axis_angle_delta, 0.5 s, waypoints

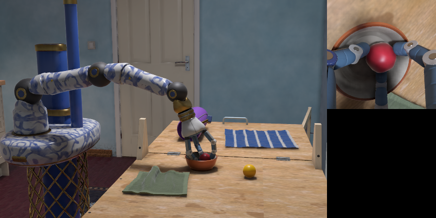R 180 742 39, 7 40 -91, 93 31 21, 38, tips 0 -27 146, 23 13 146, -25 14 146. Camera 1616 922 484, -96 -22 -18, -22 98 -2

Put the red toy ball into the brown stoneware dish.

position: 0.0 0.0 0.0; gripper: 4.3; thumb: 0.0 -0.3 0.0; index: 0.3 0.1 0.0; middle: -0.2 0.1 0.0
